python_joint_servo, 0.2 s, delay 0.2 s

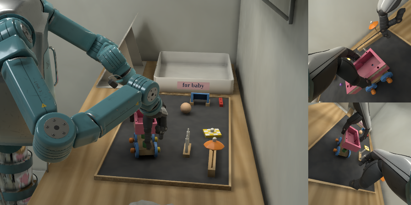R joints 32 50 -32 114 67 -68 -15, 444 -209 132, 0 0 -100, 57 82 0, 39, tips 15 9 124, 15 84 126, 6 44 74. L joints 62 8 -80 105 20 -100 81, 436 -41 132, 0 1 -100, -100 4 0, 68, tips 15 -4 125, 24 -87 125, 6 -87 125. Torso joints 328. Base. Camera 251 -1559 791, 13 92 -37, 99 -13 1
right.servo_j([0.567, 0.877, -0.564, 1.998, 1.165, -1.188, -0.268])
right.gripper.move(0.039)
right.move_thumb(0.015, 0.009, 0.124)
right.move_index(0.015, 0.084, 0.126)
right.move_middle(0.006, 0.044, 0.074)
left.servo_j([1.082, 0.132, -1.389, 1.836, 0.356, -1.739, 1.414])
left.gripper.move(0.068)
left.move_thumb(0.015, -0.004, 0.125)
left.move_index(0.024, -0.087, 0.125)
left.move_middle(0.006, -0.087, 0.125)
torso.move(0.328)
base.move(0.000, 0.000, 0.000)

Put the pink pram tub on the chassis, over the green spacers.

right.gripper.move(0.040)
right.move_thumb(0.015, 0.009, 0.125)
right.move_middle(0.006, 0.044, 0.075)
left.servo_j([1.043, 0.138, -1.419, 1.799, 0.312, -1.683, 1.422])
left.gripper.move(0.054)
left.move_thumb(0.017, -0.031, 0.123)
left.move_index(0.023, -0.074, 0.125)
left.move_middle(0.006, -0.074, 0.123)
